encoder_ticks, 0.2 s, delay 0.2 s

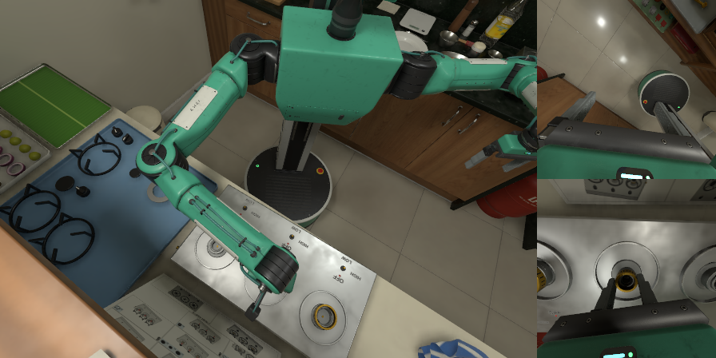R joints 82 29 -82 84 82 -93 71, 660 -140 107, 0 -1 -100, -28 -96 1, 38. L joints 103 105 -81 130 -78 109 -153, 312 505 245, 0 0 -100, 0 -100 0, 110. Torso joints 606. Base. Camera 726 -186 833, -46 4 -89, -6 100 7
2983,2382,1111,3009,2986,988,2851,38,3220,3240,1132,3523,1158,3288,303,110,606,0,0,2048

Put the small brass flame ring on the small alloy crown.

2983,2381,1110,3008,2986,987,2851,54,3220,3240,1132,3523,1158,3288,303,110,606,0,0,2048
